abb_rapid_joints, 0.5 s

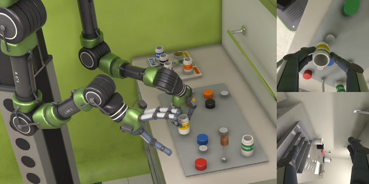R joints 9 -15 142 4 -88 -4, 532 -258 404, 98 -6 -20, 20 -2 98, 126, tips 0 -75 146, 12 74 147, -12 74 147. L joints -19 -7 101 -39 -81 -106, 452 181 96, 0 0 -100, 60 80 0, 34, tips 0 24 143, 12 -26 146, -12 -27 146. Torso joints 753. Base. Camera 836 -1210 1246, -31 76 -57, 95 31 -10
T_ROB_R: MoveAbsJ [8.9,-15.2,141.7,3.8,-87.8,-3.6], vmax, fine, tool0;
T_ROB_R: g_MoveTo 126.1;
T_ROB_R: Set_thumb [0.0,-74.9,145.6];
T_ROB_R: Set_index [11.5,73.7,146.7];
T_ROB_R: Set_middle [-11.5,73.7,146.7];
T_ROB_L: MoveAbsJ [-18.5,-7.2,100.7,-38.8,-80.7,-105.9], vmax, fine, tool0;
T_ROB_L: g_MoveTo 33.5;
T_ROB_L: Set_thumb [0.0,24.0,143.4];
T_ROB_L: Set_index [11.5,-26.0,146.1];
T_ROB_L: Set_middle [-11.5,-27.3,146.0];
Set_torso [752.5];
Set_base [0.0,0.0,0.0];

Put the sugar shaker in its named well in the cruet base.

T_ROB_R: MoveAbsJ [8.9,-15.2,141.6,3.9,-87.8,-3.6], vmax, fine, tool0;
T_ROB_R: Set_index [11.5,73.6,146.8];
T_ROB_R: Set_middle [-11.5,73.6,146.8];
T_ROB_L: MoveAbsJ [3.4,-13.2,110.3,-35.5,-76.7,-117.6], vmax, fine, tool0;
T_ROB_L: g_MoveTo 18.7;
T_ROB_L: Set_thumb [0.0,-14.7,121.6];
T_ROB_L: Set_index [11.5,9.2,130.1];
T_ROB_L: Set_middle [-11.5,9.7,130.2];
Set_base [0.1,0.1,0.0];
